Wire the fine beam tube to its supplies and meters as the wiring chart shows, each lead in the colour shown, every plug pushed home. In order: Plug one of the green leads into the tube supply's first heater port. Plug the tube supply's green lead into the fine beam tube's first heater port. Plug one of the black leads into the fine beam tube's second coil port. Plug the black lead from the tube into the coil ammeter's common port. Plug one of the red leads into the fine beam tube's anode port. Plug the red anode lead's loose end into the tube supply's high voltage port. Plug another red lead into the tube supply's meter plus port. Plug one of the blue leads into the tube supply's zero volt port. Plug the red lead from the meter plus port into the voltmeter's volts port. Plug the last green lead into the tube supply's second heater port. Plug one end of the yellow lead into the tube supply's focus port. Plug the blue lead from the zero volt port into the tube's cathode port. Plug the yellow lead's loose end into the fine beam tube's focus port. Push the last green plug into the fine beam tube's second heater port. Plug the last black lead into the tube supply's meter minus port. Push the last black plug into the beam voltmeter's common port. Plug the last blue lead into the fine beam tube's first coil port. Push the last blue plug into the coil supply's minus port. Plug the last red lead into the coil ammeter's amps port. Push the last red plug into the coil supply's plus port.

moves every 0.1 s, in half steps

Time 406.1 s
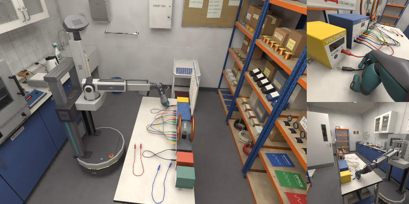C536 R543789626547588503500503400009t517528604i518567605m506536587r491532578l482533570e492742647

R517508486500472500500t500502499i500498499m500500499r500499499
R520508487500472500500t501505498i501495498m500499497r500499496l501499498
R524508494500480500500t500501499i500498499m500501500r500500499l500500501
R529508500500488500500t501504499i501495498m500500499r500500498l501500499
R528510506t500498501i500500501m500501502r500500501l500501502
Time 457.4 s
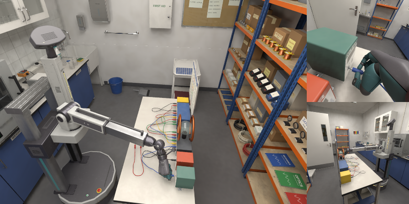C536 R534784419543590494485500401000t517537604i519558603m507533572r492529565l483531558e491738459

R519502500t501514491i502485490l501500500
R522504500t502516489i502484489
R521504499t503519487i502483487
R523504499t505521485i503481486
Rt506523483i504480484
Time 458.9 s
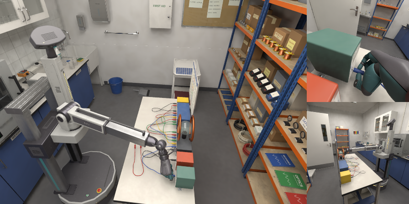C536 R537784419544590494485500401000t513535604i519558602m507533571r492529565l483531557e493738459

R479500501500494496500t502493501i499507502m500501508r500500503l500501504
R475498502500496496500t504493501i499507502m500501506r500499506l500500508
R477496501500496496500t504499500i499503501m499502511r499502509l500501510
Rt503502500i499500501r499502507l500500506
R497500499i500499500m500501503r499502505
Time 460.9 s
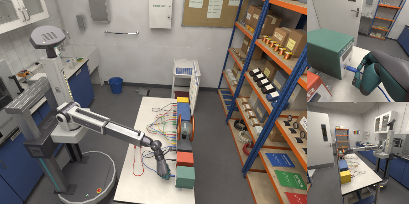C536 R532784419547588495489500401000t517537604i519556603m507535583r491531575l483531566e485738459

R511502498t501506497i501493496m500498496r500499496
R515502497t501507496m500499496r500499496l501500497
R518502498i502492495m500499496r500499496l501500498
R519504500t503508495m500500497r500499496
R519506500t504509494i502491494m500500497
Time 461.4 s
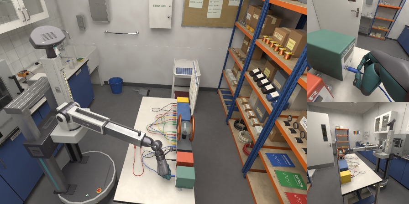C536 R533783419547588495489500401000t515537605i520556603m507532577r492529570l483531561e487739459

R515504497r500500497
Rt506510494i500490494
Rt506511493i500489493
R512504500
Rt507512492i501488493m500500499r500500497l500501500
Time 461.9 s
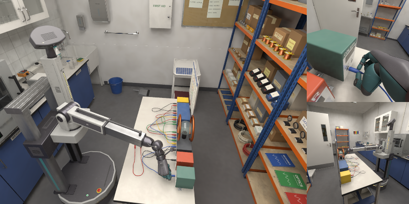C536 R534784419547588495489500401000t514537604i521556603m507533575r492529569l483531561e487739458

hold
Rt507514491i501487492m500500498l500500499
R513506499
R515506497t505515490i502486491m500500498r500500497l501500499
R515506497t505516489m500500498
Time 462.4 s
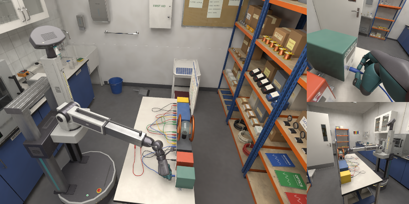C536 R534784419547588495489500401000t516537604i520556603m507533573r492529567l483531559e488739458

hold
R513506499t504517489i503485489m500500498r500500497l501500499
hold
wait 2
R504506500t504513492i503488492
R500506500t501504498i501496498r500500499
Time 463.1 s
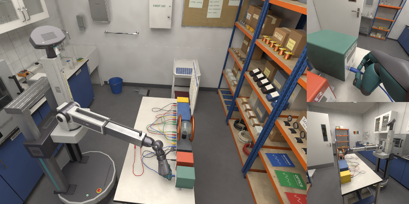C536 R535784419547588495490500401000t515537604i519556603m507533571r492529564l483531557e488739459

R499506498t500499500i500501500r500500501l500500501
Rr500500501l500500501
Rt499499500r499500500l500500501
R500504500t499499500i499501501r500500499l500500499
R496504500t499496500i499503501
R491502501t500493500i499508502m500500504r500500503l500500503
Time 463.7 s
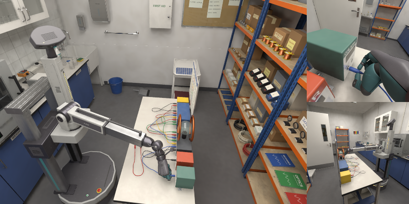C536 R534784419547588495489500401000t515533604i519559604m507533571r493529565l483531556e487739459

R488500500t501493501i499509502m500501505r499501506l500500505
R488498500t502497500i499505501m500502511l500501509
Rt502501499m500501506l500500505
Ri500498500m500501505r500501503l500500506
Rm499502507r500502507l500501507
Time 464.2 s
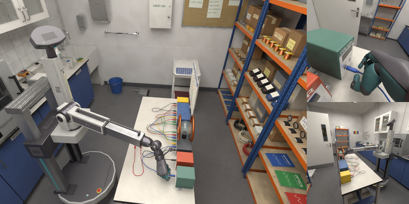C536 R532784419547588495489500401005t517530604i518565605m507534580r492530573l482531565e485739459

Rt501505500i501495499
Ri501495499
Ri501495499m500501502l500501502
Rt500502500i501495499
Rt500502500i501495499
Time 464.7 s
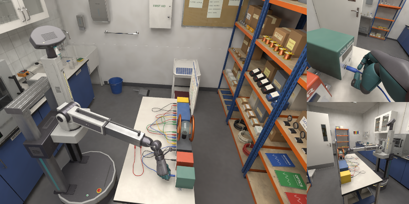C536 R532784419547588495489500401000t518535604i519558604m506536586r492532579l482532570e485738459

Rt500502500i500495499
Rt500503500i500495499
Rt500502498i500498498r500500499
Rt501506496i501495496m500499496r500499496l501499497
Rt501510493i502492494m500498496l501499496
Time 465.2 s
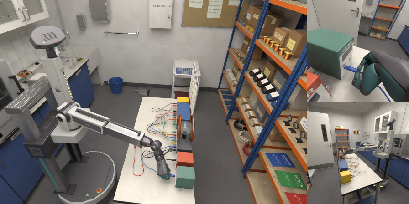C536 R532784419547588495489500401000t518536604i519555603m506536585r492531577l482532569e485738459

Rt501511493i502491494m500498496r500499496l502499496
Rt502513492i503488492m500498496r500499496l502499496
R504500500m500498496r500499496l502500496
R509500499m500499496r500499496l501499496
R513500499t502514490i503486490m500499496r500499496l501499496
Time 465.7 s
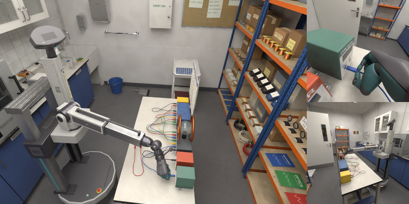C536 R532784419547588495489500401000t517537604i519556603m506533579r492530572l484530562e485738459

R518502498t503516489i504485489m500499496r500499496l500499496
R521504499m500499496r500499496
R521504499m500499496r500499496
Rm500499496r500499496l500501499
R514502500
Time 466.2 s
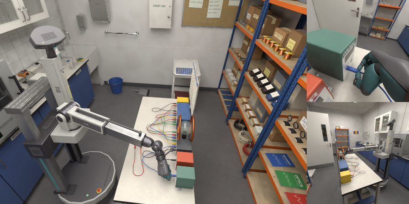C536 R533784419547588495489500401000t515537604i520554602m507532573r492528567l483530558e487739458

Rm500500497r500500496l500501499
hold
hold
R506502501t504514491i502488492m500501500r499500500l500500501
R501502502t503505495i501497498m500500505r499501505l500501504
R501502502t502495500i498509502m500502509r499501506l500501510
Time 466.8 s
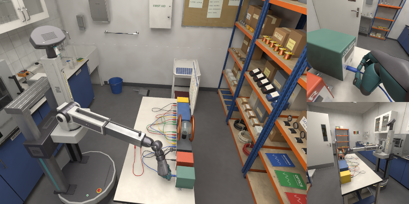C536 R533784419547588495489500401000t516538605i520554602m507532572r492528566l483531558e487739459

R501498502t501491501i498513503m500502513r500503511l500501508
R496486500t500490500i497514504m500503510r500502508l500500506
R488474500t501493501i499508502m500503505r500502506
R476464503t501498499i500502500m500501503l500501505
R467464504m499501502
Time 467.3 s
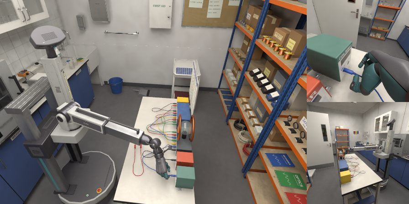C536 R530779420547588495490500401010t517528605i518568606m507536585r492531578l483531567e484734459

R469472503
R477482501
R488492500
hold
hold
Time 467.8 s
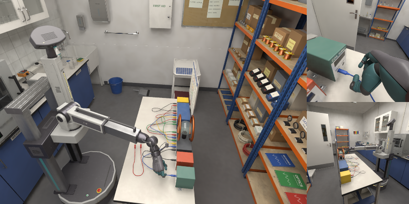C536 R525775420547588495490500401009t518528604i518568605m506536586r492532579l482532570e478730460

R490500511500488500500
R476500522501474502500
R460502538499460503500
R449502550499448503500
R443500556499442503500
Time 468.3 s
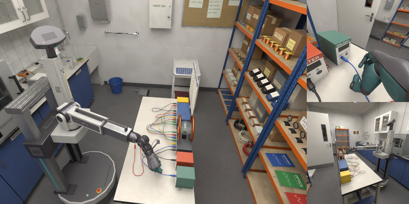C536 R515775430544589511524500403009t518528604i518568605m506536586r492532579l482532570e464730461

R441500557499440503500
R440502558501438502500
R441502557501438502500
R442500558499438503500
R442500558499438503500
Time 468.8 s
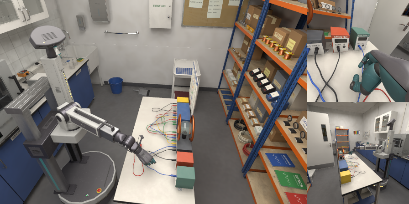C536 R498775447530590531573500431009t518528604i518568605m506536586r492532579l482532570e441730460

R442500558501438502500
R442500558501438502500
R443500560499438503500
R443502560498438501500
R442504561500438500500
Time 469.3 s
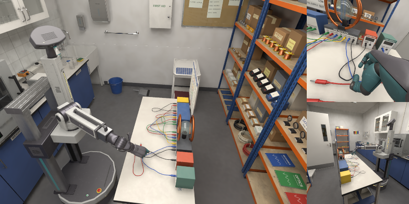C536 R483775462510591539597499476009t518528604i518568605m506536586r492532579l482532570e430730459

R442506561501442502500
R442516558501458502500l500500501
R447524555501474502500
R462524541501486502500
R476518525
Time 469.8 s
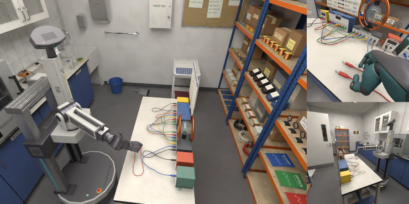C536 R468780477497592540599499510009t518528604i518568605m506536586r492532579l482532570e422733464

R489510512
hold
hold
hold
hold
R500512512502498503500t500502500i500497500
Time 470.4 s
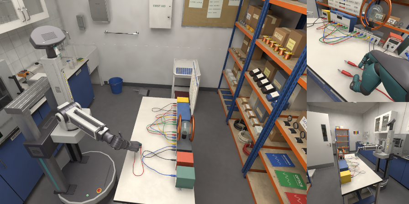C536 R467781478496591541599499510009t518528604i518568605m506536586r492532579l482532570e420734465

R499526524506498506500t500503499i500497499r500499498
R500534533509496506500t500501500i500499500r500500499
R500538533509496506500t500501500i500498500
R500538522t500504499i501494498m501499498r500499497l500500498
R501532509503500501500t500499500i500499500m500500501r500500499l500500501
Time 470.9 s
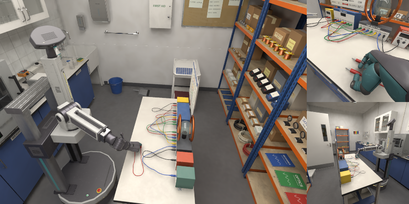C536 R466789486491588546599503513006t518530604i518565605m506536586r492532579l482532570e422741468

R501526502t500500501l500500501
R502522499
Ri499503502
R502516499t499502502i499498502
Rt499504502
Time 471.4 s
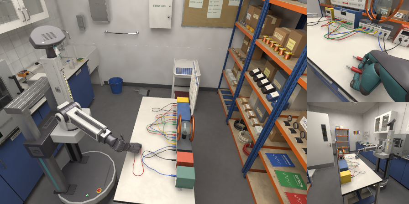C536 R466792486491588546599503513002t519532603i519562602m506536587r492532578l482532570e423744468

Ri500498502
Rt498504501i500497501
Rt498504501
Rt498501500i500500501m500500499
Rt498506498i501495499m500499497r500499496l501500497
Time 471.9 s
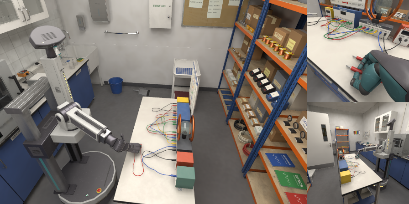C536 R466792486491588546599503513000t520535603i519558602m506536587r492532578l482532570e423744468

Rt499510496i502491496m501498496l502499496
Rt498511496m501498496r500499496
Ri501491496m500498496r500499496l502499496
Rt498510496m500498496r500499496l501499496
Rm500499496r500499496l501499496
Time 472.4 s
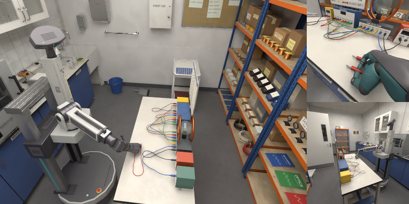C536 R466792486491588546599503513000t521537603i520558602m506533581r492530573l483531564e423744468

Rm500499496r500499496l501499496
R501502502m500499496r500499496l501500497
R503482501t498509496m500499496r500499496
R508450495500504500500i501491495m500499496r500499496l500501498
R518418484500508500500t500505496i501494496m500500496r500499496
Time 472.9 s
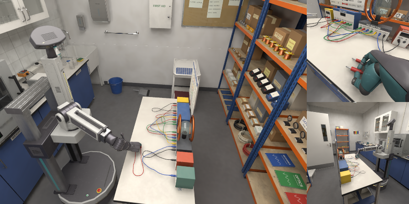C536 R467787486491588546599503512000t518537604i519558603m507532575r492529568l484530559e423740468

R531408471501518502500t500504497i500495497r500500496l500501498
R543408456502532503500t500505497i501494497m500500497r500500496
R551420446503544505500t500506496i501492496m500501498
R555440441504554507500t501507495i502492495m500501498r500500497
R555452438506558506500t501508495i502491495
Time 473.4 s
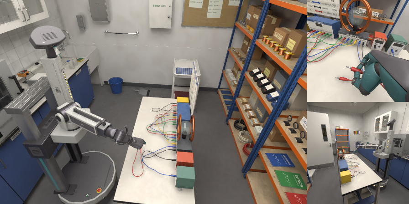C536 R478765474503587549597508479000t519537604i519558603m507532571r492529565l483531557e428721464

R557456437506558506500
R557460440506558506500
R557468444506560506500
R558480449506560506500
R558496453506558506500
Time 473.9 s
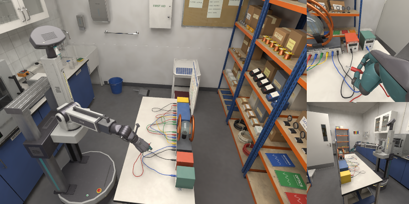C536 R492756459522585547575516436000t519537604i520558603m507533570r492529564l483531557e438712463

R560514459506558506500
R559530467506558506500
R560546471506558506500
R559560477506558506500
R559566481506558506500
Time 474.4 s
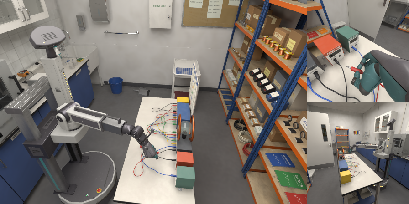C536 R510765449542584535526525407000t519537604i520558603m507533570r492529564l483531557e456718466

R557568482509556506500
R553566483508546505500
R546562487504530502500
R538550492501516502500
R528530496
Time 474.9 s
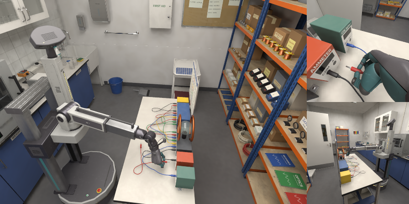C536 R524781444549584523491531405000t519537604i520558603m507533570r492529564l483531557e475731468

R518516498500502500500t501506496i501492496
Rt500503498i500495498
R503500501t500502498i500496498
Rm500500501
hold
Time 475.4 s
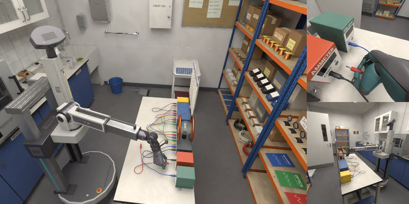C536 R526783444549584523490531405000t519537604i519559604m507533570r492529564l483531557e478732468

Rl501500502
hold
hold
R508500497
R515500497499498498500
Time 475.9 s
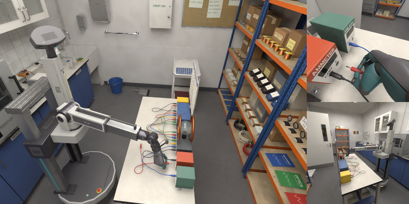C536 R527783444550584523490531405000t519537603i519559604m507533571r492529564l483531557e478732468

R519502497
R521502499501498497500
R521500499501496497500
R519500497
R518500498499498498500
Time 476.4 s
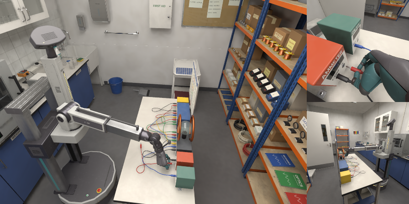C536 R533784443550583524493531405000t519537603i519559604m507533571r492529564l483531557e482733467

R516500499
R513500499
R511500498
R506500498
hold
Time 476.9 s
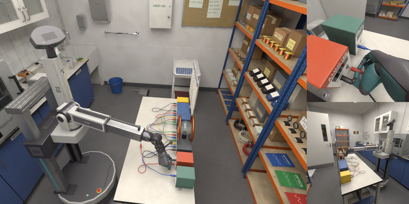C536 R535784443551583524494531405000t519537603i519559604m507533571r492529564l483531557e485733467

Rt500502499i501495496r499501499
hold
hold
R503500501t500505498i501492496m500500502r500500499l500500502
R506500498t501510495i503489493
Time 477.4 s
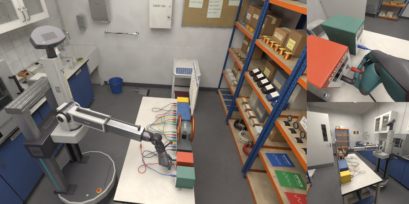C536 R536784443551583524494531405000t519536604i519558603m507532572r492529565l483531558e485733467

R511500498m501500500r500500498l500500501
R515500497t502513493i503487491m500500499l501500500
R518500498t502516491i503486490m500500498
R521502499t503518489i504484489
R522502498t503521486i504484488l501500500
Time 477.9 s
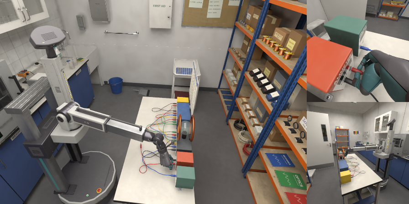C536 R539784443551583523494531405000t517537604i519556602m507532570r492529565l483531557e488733466

R523504499t504523484i504482486
R521504499t506525481i505480483
hold
Rt505524481
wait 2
R504504500t502513492i502489493
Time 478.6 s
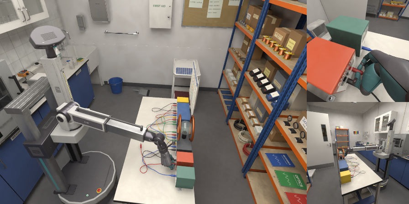C536 R540783443551583523494531405000t517537604i519556602m507532570r492529564l483531557e490733466

R500504500t500499500i500499500r500500501l500500501
R500504500i500501500r500500501l500500501
R500502500r500500499l501500500
R493486500498500501500t500499499i500501500r500500499l500500499
R484466501491500501500t500498500i500501501
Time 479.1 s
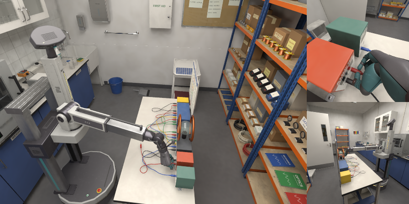C536 R539781443551583522494529405000t517536604i520558603m507532570r493529565l483531557e489732466

R473462503473500503500t500495500i499505501m500500502r500500501l500500502
R467470504459500507500t500492500i498509502m500501508r499501505l500500506
R472478504461500506500t500494500m500502509r499501506l500501509
R482486502472500504500m499502509l500501506
Rt501499500m499500507r500501503
